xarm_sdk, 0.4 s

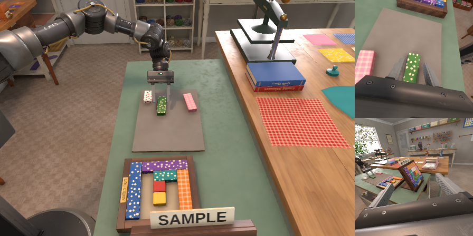R 429 -382 292, 76 65 -7, 65 -75 12, 110. L 507 523 60, 14 -68 -72, -98 -19 0, 49. Base. Camera 708 -221 681, -13 71 -69, 98 17 0
right.set_servo_cartesian([428.7, -381.7, 292.4, 119.7, -81.9, 101.3])
right.set_gripper_position(850)
left.set_servo_cartesian([507.0, 523.3, 59.7, -179.7, -43.7, -79.1])
left.set_gripper_position(380)
base.move(0.0, 0.0, 0.0)

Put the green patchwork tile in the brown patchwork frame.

right.set_servo_cartesian([428.5, -381.9, 292.5, 119.6, -81.9, 101.4])
left.set_servo_cartesian([506.8, 522.7, 41.3, -179.7, -43.7, -79.1])
base.move(0.2, 0.0, 0.0)
